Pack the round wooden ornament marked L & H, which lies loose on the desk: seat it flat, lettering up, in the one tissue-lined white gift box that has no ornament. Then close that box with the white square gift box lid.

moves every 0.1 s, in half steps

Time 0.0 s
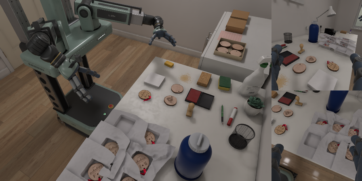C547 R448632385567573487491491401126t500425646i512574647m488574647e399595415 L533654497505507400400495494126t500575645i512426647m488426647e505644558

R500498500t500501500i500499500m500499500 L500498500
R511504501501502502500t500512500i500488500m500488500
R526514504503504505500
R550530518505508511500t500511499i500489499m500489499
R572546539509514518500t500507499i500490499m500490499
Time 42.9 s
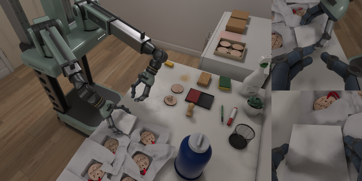C547 R475698386567571480462510408102t500440646i512558646m488559647e420648417 L492679410448571452432500573014t500516645i512485647m488485647e506633457

R500500500t500500501i500499500m500499500
Rt500501502i500495501m500494501
Rt500508502i500490501m500489501
Rt500514502i500487501m500486501
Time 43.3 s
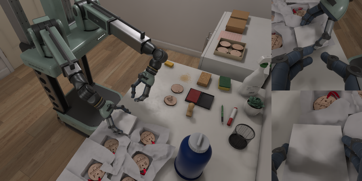C547 R475699386567571480462510408099t500440647i512554647m488558647e420648417 L492679410448571452432500573014t500516645i512485647m488485647e506633457

hold
Rt500518500i500489500m500482501
Rt500517500i500488500
R501498502498500501500
R501498504496500501500t500514500i500489499m500483500
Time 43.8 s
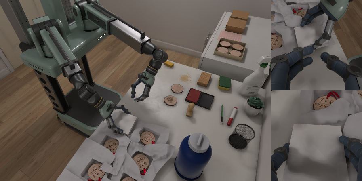C547 R475699386567571480462510408094t500442646i512551647m488557647e420648417 L492679410448571452432500573014t500516645i512485647m488485647e506634457

R502496506494500502500t500511500i500491499m500485500
R504494509492500502500t500509500i500493499m500487500
R505494511490500503500t500508501i500495500m500489501
R507492513491500504500t500507500i500496500m500491500
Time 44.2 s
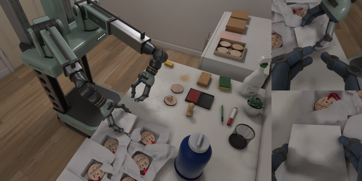C547 R476698387566571477462505408095t500440645i512550647m488556646e421648420 L492679410448571452432500573014t500516645i512485647m488485647e506633457

R506494513491498504500t500506500i500498500m500492500
R506494513493500504500t500505500m500493500
R505496511494500502500t500504501i500499500
R505496511m500493501
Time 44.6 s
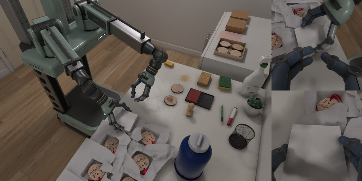C547 R477697389565572474462501407097t500439645i512550647m488556646e422647423 L492679410448571452432500573014t500516645i512485647m488485647e506633457

R504498509t500504501m500494501
Rt500504501i500500501
R501498504
hold
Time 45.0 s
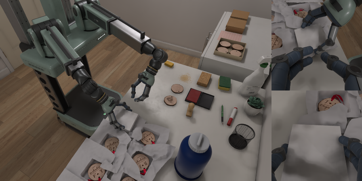C547 R477697389565571474462501407097t500439645i512550647m488556646e422647424 L492679410448571452432500573014t500516645i512485647m488485647e506633457

R501498502t500503501i500500499
hold
hold
hold
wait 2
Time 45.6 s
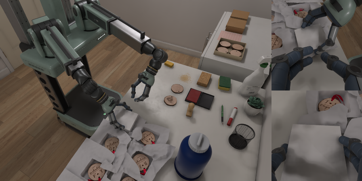C547 R477697389565571474462501407098t500438645i512550646m488557646e422647424 L492679410448571452432500573014t500516645i512485647m488485647e506634457

Rt500503500m500495500
Rt500501500m500498500
Rt500499500m500501500
Rt500497500i500503500m500503500
Rt500495500i500505500m500504500
Rt500489500i500517500m500512500
Rt500493500
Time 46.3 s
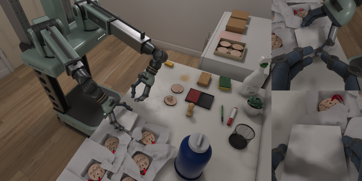C547 R477697390565571474462501407115t500430645i512560647m488565646e422647424 L492679410448571452432500573014t500516645i512485647m488485647e506634457

Ri500513500
Rm500502500
Rt500501500
hold
hold
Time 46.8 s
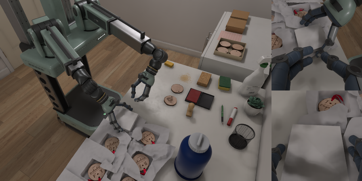C547 R477697389565571474462501407123t500429645i512569646m488569646e422647424 L492679410448571452432500573014t500516645i512485647m488485647e506634457

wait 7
R501500502498500501500
R501502502495500503500
R499506504487500506500
R500510506481500507500
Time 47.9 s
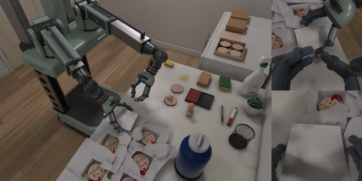C547 R477698390564572471462496408123t500429645i512569646m488569646e423647425 L492679410448571452432500573014t500516645i512485647m488485647e506634457

R500512506477498508500
R500514506475498509500
R500512506477500508500
R500510506481500507500
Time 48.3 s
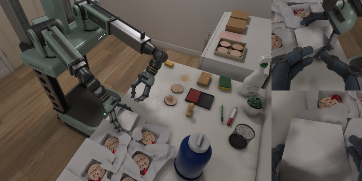C547 R477701390561570462463483409123t500429645i512569646m488569646e424649430 L492679410448571452432500573014t500516645i512485647m488485647e506634457

hold
hold
hold
hold
Rt500510500i500491500m500490500
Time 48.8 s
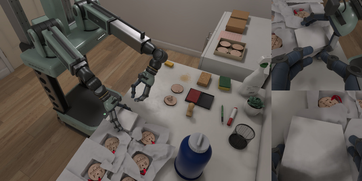C547 R477701391560569460463480409123t500429645i512569646m488569646e424650432 L492679410448571452432500573014t500516645i512485647m488485647e506634457

Rt500513500i500488500m500487500
Ri500488500m500487500
Rt500508500i500490500m500494500
Rt500497501i500499500m500498501
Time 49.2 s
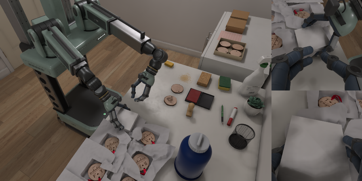C547 R477701391560570460463479409100t500440645i512557646m488558646e424650432 L492679410448571452432500573014t500516645i512485647m488485647e506634457

Rt500504502i500493501m500492501
Rt500515502i500486501m500483501
Rt500527501i500478500m500476500
Rt500527500i500479500m500475500
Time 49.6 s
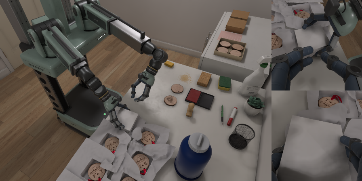C547 R477701391560569460463479409096t500441646i512552647m488556647e424650432 L492679410448571452432500573014t500516645i512485647m488485647e506634457

Rt500527499i500480499m500475499
hold
Rt500527499i500479499m500474499
hold
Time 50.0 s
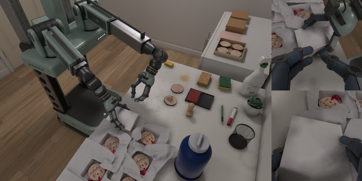C547 R477701391560569460463479409096t500441645i512552647m488556647e424650432 L492679410448571452432500573014t500516645i512485647m488485647e506634457

Rt500526500i500480499m500475499
Rt500524500i500481499m500476499
hold
Rt500523501i500482500m500477500
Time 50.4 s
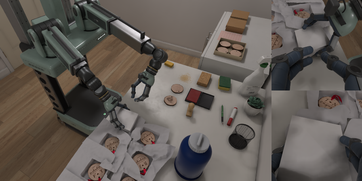C547 R477701391560569460463479409096t500441645i512552647m488556646e424650432 L492679410448571452432500573014t500516645i512485647m488485647e506634457

Rt500522501i500483500m500478500
Ri500484500
R498500501t500521501m500479500
hold
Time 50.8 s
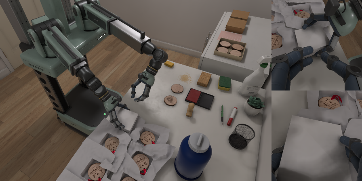C547 R477701391560569460463479409096t500441645i512552647m488556646e424650432 L492679410448571452432500573014t500516645i512485647m488485647e506634457

hold
hold
Rt500520501i500485500m500480500
R500498500499500502500 L493500496
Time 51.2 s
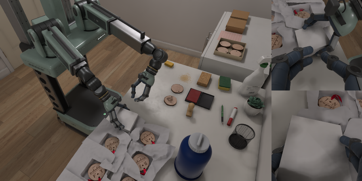C547 R477701391560570460463479409096t500441645i512552647m488556646e424650432 L492679410448571452432500573014t500516645i512485647m488485647e506634457

L479502485
L461512469
L444528453
L442542451500498500500
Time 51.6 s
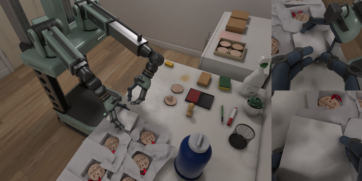C547 R477701391559570460463479409096t500441645i512552647m488556646e424650432 L485681405448571452432499573014t500516645i512485647m488485647e502635454

L455550462
R500500500500500500500 L474546480
L490534492
L496524499
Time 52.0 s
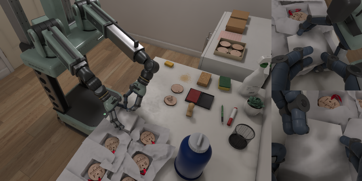C547 R477701390559570460463479409096t500441645i512552647m488556646e424650432 L481688401448571452431499573014t500516645i512485647m488485647e497641450

L498518501
L500514500
L500512500
L500510500
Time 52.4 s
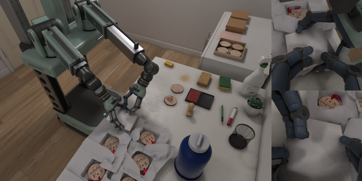C547 R477701390559570460463479409096t500441645i512552647m488556646e424650432 L481691401448571452431500573014t500516645i512485647m488485646e497644450

L501510502
L501512502
L501514502
L501516502m500499501
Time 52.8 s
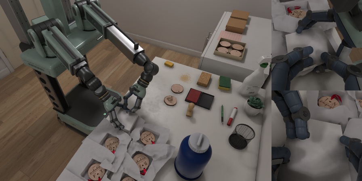C547 R477701391559570460463479409096t500441645i512552647m488556646e424650432 L481691401449570451431500573014t500516645i512485647m488486645e497645450

hold
Lm500498502
hold
hold
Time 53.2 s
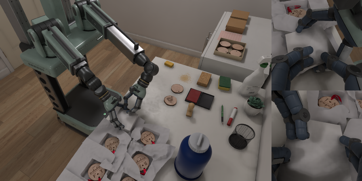C547 R477701391559569459463478410095t500441645i512551647m488556646e424650432 L481692401449570451431501573013t500516645i512485647m488487645e497645450

Lm500497502
Lm500496503
hold
hold
Rt500518501i500487500m500481500 L498510501m500495502
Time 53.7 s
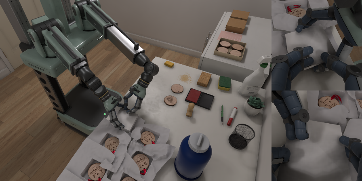C547 R477701391559570459463478410095t500441645i512551647m488555646e424650432 L481692401449571451431500573013t500516645i512485647m488487646e497645450

L499512502m500495502
L499514502m500494502
L499516502m500494503
L499516502
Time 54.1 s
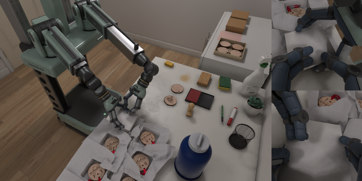C547 R477701391559570459463478410095t500441645i512551647m488555646e424650432 L481692401449570451431500573014t500516645i512485647m488486646e497646450

Rm500482500 Lm500494503
hold
Lm500494503
hold
